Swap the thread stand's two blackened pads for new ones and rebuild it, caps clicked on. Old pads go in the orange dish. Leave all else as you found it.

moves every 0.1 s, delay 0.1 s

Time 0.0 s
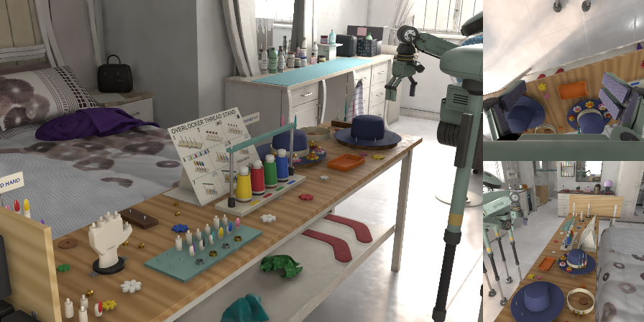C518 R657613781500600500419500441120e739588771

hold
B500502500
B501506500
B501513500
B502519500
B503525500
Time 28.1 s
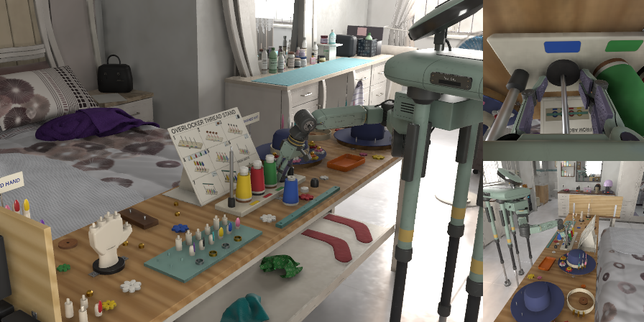C518 R538683758466592519441495420057e646626768

R500466500
R500457500e499481499
R500451501
R500451501
R500453500
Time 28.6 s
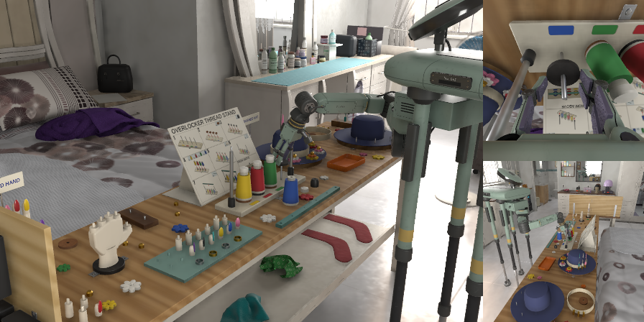C518 R538661759466592519441495420057e646615768

R502459499
R513472497500502500500
R527484494500504500500
R546497496500508500500
R560507502500512500500
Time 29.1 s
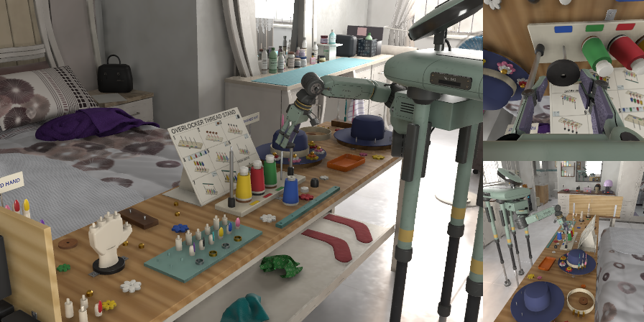C518 R548648757467592522436495423057e655608765

R565515517500516500500e561514483
R560519532499518500500
R552522545499520499500
R547523552499520499500
R544523555500521499500
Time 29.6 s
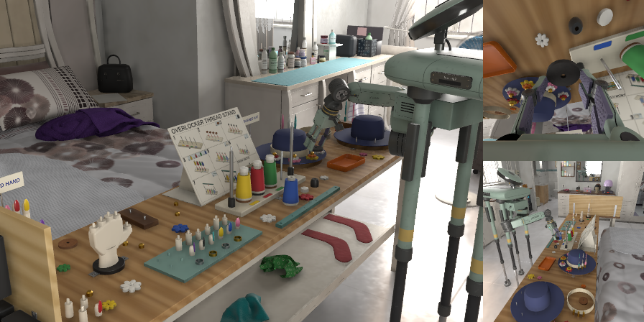C518 R575656771474592529418494444057e678614757

R543524556501520500500
R543524553501519499500
R544525551501518499500e520516487
R544526546500516500500
R544526542500514500500
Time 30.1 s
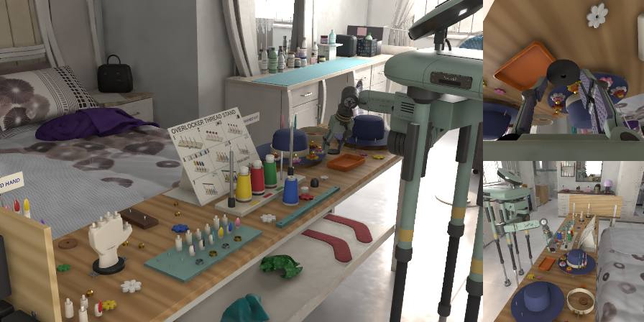C518 R599670800486592536403495476057e693623748

R536522532501510500500
R524515519501505500500
R512508508
R504503503
hold
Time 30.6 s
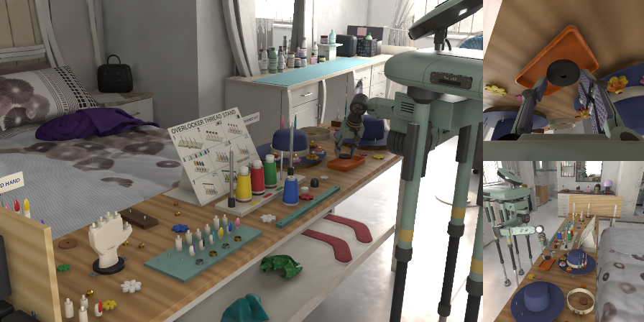C518 R611677809489592538401494486057e697626745

R499500500
hold
hold
R500508500
R501517500
R501523500
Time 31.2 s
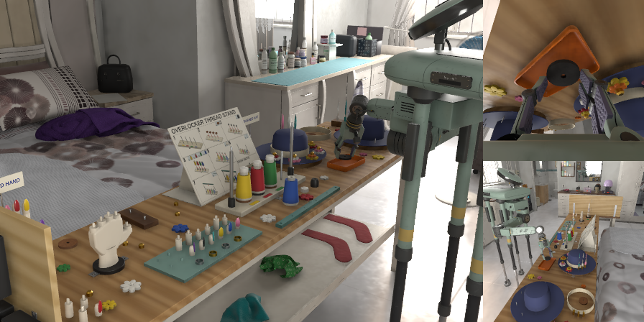C518 R611680809489592538401495485057e697628745

R501521499e500513499
R500515499e500512499
R500508500
hold
hold
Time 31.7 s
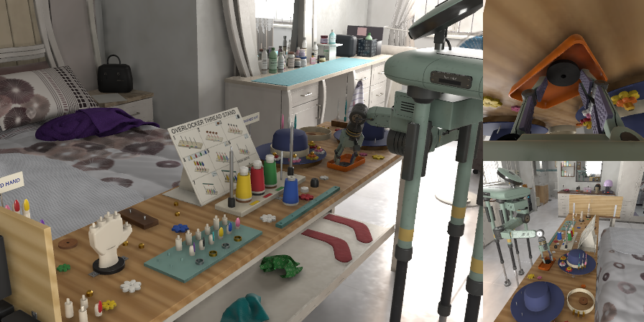C518 R611687809489592538401494485057e697632744

R500500500
hold
R500500500500500500510
R500500500500500500505
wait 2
R500499500
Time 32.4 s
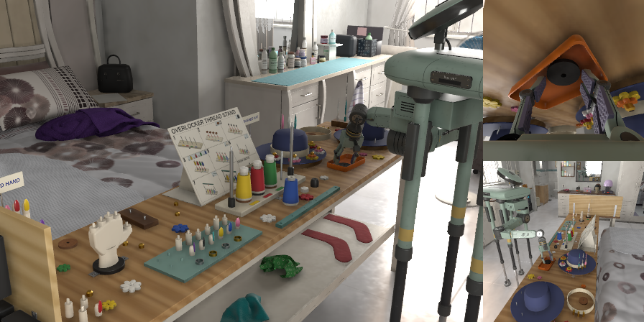C518 R611687809489592538401494485062e697632744

R500490500
R500480500
R496470500499499499500
R490464501498497499500
R479463501497495499500
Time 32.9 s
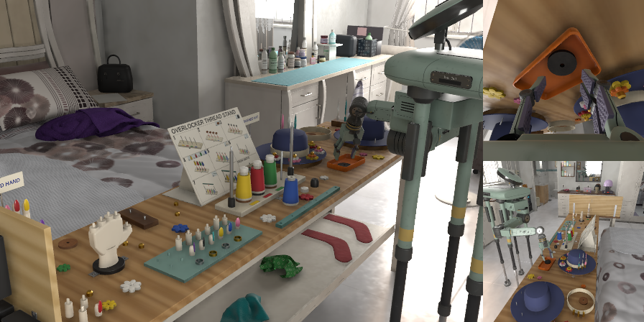C518 R609676809489593536401495484062e696626746

R469464502496494499508
R461469502495493498500
R457471502494492498500
R456474502494491498500
R456474502495491497500
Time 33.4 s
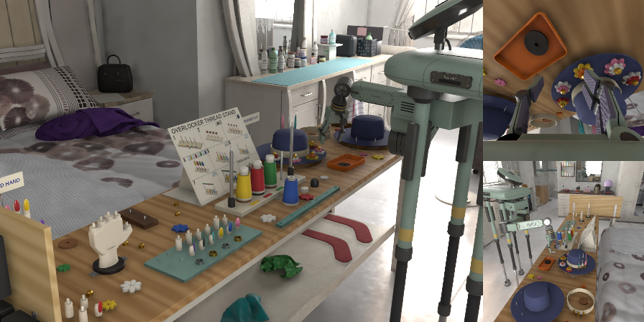C518 R592661810488595527404496473070e683617755

R455474502495492497500e451485520
R456475502496492497500e453488516
R457476503496493498500
R460477503497494498500
R467483502498496499500
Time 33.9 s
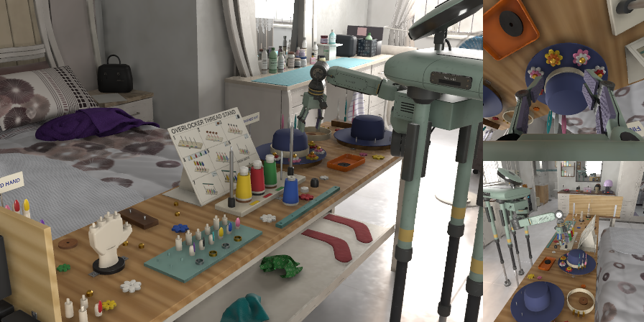C518 R569648811490598517408497460070e659609764

R478490501
R489496501
hold
R500500500500500500500
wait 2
B501498500
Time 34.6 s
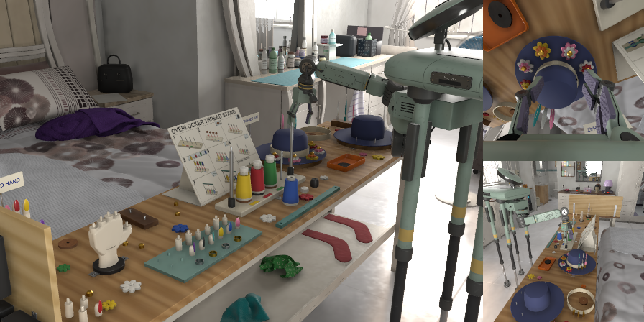C518 R561644812490598516410498457070e647606766

B502495500
B503491500
R501501501 B504487500
B506483499
B507480499
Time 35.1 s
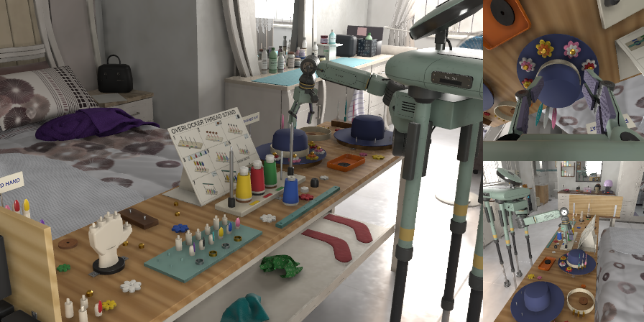C518 R563644814490598516410498457070e649606769

B508476499
B509473500
B510470500
B512468500
B512465499
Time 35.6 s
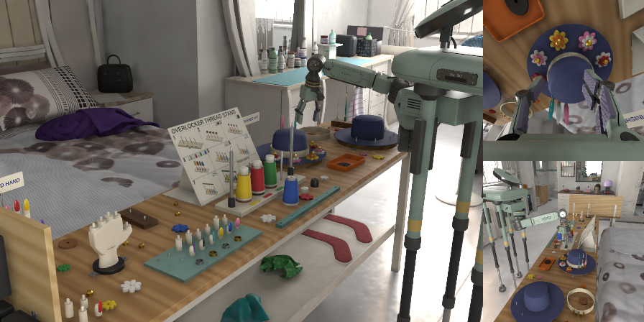C518 R571644826490598516409498458070e657606780

B513463499
B514460499
B515458499
B515457499
B515455499
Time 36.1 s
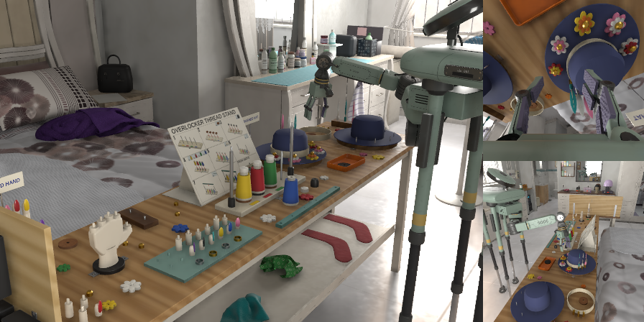C518 R585644845490598516409498458070e672606801

B516454499
B516453499
B516454499
B516453499
B517453499
